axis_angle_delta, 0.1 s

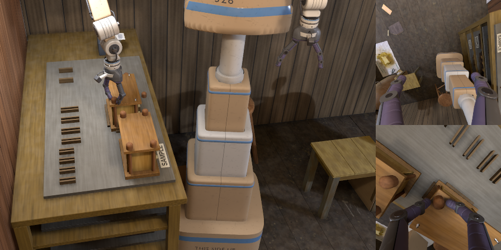R 261 -475 168, 1 0 -100, -66 -75 0, 29, tips 0 -23 146, 0 22 146. L 360 195 418, 0 0 -100, 0 -100 0, 126, tips 0 75 146, 0 -74 147. Base. Camera 1759 -211 1205, -79 2 -61, -1 100 4

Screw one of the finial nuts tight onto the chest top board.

right position: 0.0 -0.1 0.0; rotation: -0.01 0.03 1.00 16.5; gripper: 2.9; thumb: 0.0 0.0 0.0; index: 0.0 0.0 0.0
left position: 0.0 0.0 0.0
base: 0.0 0.0 0.0
